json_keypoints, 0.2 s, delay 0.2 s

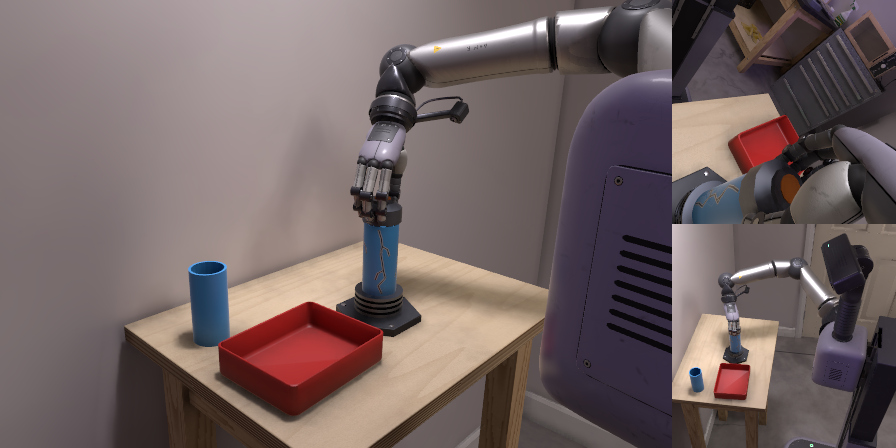R 483 -144 162, 0 0 -100, -48 88 0, 47, tips 14 10 105, 18 68 105, 3 69 106, -11 64 102. Base. Camera -56 356 380, 75 -58 -31, -61 -79 1
{"arm": {"points": [482.9, -144.2, 282.5, 498.9, -173.7, 162.6, 467.1, -115.2, 162.4], "thumb": [13.9, 9.6, 104.8], "index": [18.4, 68.1, 105.3], "middle": [2.6, 69.4, 105.5], "ring": [-10.8, 64.3, 101.7]}, "base": [0.0, 0.0, 0.000]}

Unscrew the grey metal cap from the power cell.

{"arm": {"points": [485.6, -146.1, 282.5, 511.5, -145.3, 162.5, 459.8, -145.4, 162.5], "thumb": [11.9, 26.6, 101.8], "index": [17.7, 59.1, 104.4], "middle": [3.3, 61.2, 104.2], "ring": [-9.8, 62.3, 101.7]}, "base": [-0.2, -0.2, 0.000]}
